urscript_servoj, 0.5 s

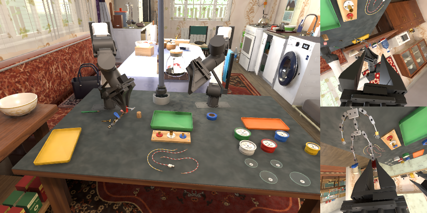R joints 14 -2 100 56 66 -33, 373 -171 160, 28 50 -82, -81 58 7, 12. L joints 25 -25 123 25 56 -61, 348 100 220, 40 -79 -46, 81 7 59, 44. Camera 1042 -73 527, -88 6 -47, 6 100 1
servoj([0.2487, -0.0276, 1.7484, 0.9704, 1.1448, -0.5811]) # right
rq_move(215) # right
servoj([0.4297, -0.4407, 2.1551, 0.4374, 0.9829, -1.0688]) # left
rq_move(105) # left

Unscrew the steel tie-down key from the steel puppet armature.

servoj([0.2488, -0.0376, 1.7068, 1.2041, 0.9437, -1.0458]) # right
rq_move(249) # right
servoj([0.5670, -0.3806, 2.2459, 0.1752, 0.8346, -1.4999]) # left
